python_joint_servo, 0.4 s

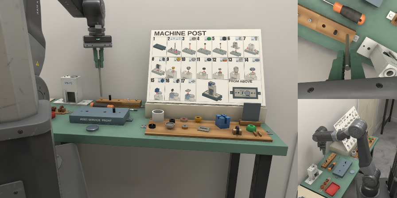R joints 28 24 85 0 70 -26, 433 -271 185, 0 0 -100, 2 100 0, 9. Torso joints 384. Camera -490 -96 303, 88 -39 -28, -40 -91 -1
arm.servo_j([0.486, 0.425, 1.488, -0.002, 1.225, -0.461])
arm.gripper.move(0.009)
torso.move(0.384)

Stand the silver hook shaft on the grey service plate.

arm.servo_j([0.568, 0.251, 1.685, -0.002, 1.205, -0.543])
arm.gripper.move(0.000)
